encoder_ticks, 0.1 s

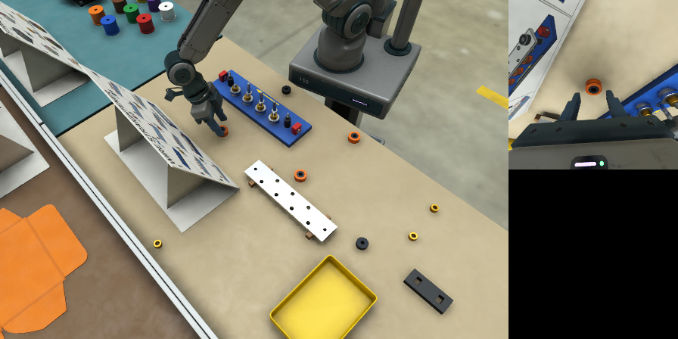R joints 24 37 -4 99 17 62 25, 500 -170 40, -15 32 -94, -90 -44 -1, 48. Torso joints 506. Base. Camera 1035 323 883, -45 -32 -83, -53 85 -4
2325,2475,2005,3171,2241,2750,2338,48,506,0,0,2048

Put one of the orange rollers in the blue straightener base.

2328,2490,2006,3174,2243,2733,2331,48,506,0,0,2048
